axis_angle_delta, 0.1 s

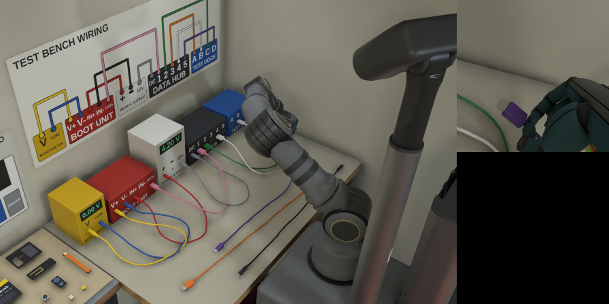R 405 -289 77, 7 -2 -100, -63 -77 -3, 0, tips 15 33 91, 16 43 92, 6 38 53. Base. Camera -225 847 995, 47 -64 -61, -80 -60 2

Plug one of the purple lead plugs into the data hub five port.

position: 5.5 3.3 -0.6; rotation: -0.02 -0.01 1.00 22.8; thumb: 0.4 2.3 -1.8; index: 0.5 -2.1 -1.9; middle: 0.0 0.0 -0.1
base: 0.0 0.0 0.0
